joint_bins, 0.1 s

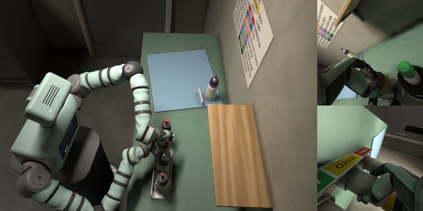R joints 62 23 -54 104 38 -59 -16, 541 98 96, 84 11 -53, -13 99 0, 50, tips 14 7 105, 18 70 105, 3 70 105. L joints 121 41 -101 97 118 -110 160, 545 94 178, 0 0 -100, -68 -73 0, 49, tips 13 -8 104, 20 -70 105, 5 -70 105. Torso joints 204. Base. Camera 621 -439 1306, -11 54 -83, 98 20 0

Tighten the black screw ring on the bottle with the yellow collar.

128 128 128 128 128 128 128 111 128 128 128 128 128 128 128 128 128 128 128 128 128 128 128 128 125 128 127 128 128 129 128 128 129 128 128 128 128 128
